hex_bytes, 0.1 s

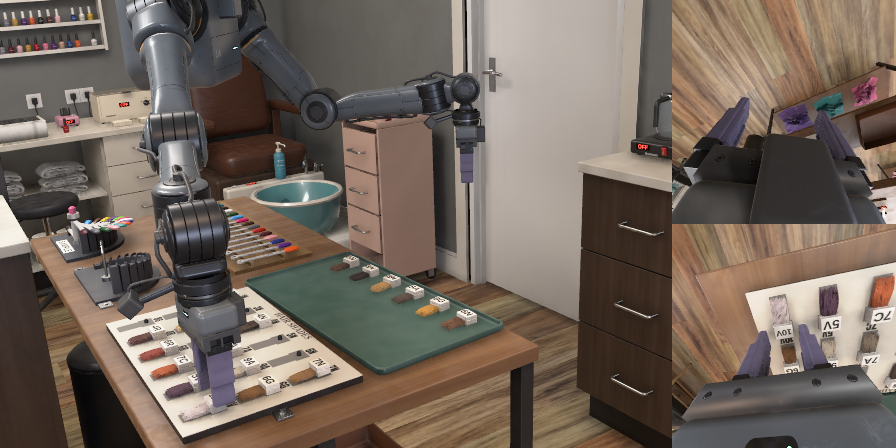R -185 470 843, 0 100 0, -49 0 87, 41. L 294 456 1810, 0 100 0, -14 0 -99, 94. Base. Camera 511, -2 30 95, 100 7 0

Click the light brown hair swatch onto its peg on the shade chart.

72280F7CA800800800903800800800800800800000800800800
